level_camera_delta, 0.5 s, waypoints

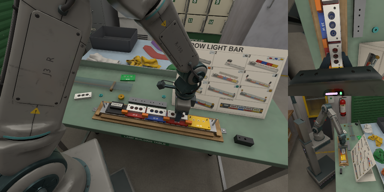R 149 459 351, 0 100 0, 20 0 98, 35. Base. Camera 509, 1 71 71, 100 -1 0

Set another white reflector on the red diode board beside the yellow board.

R500500500500500500511 B500500500
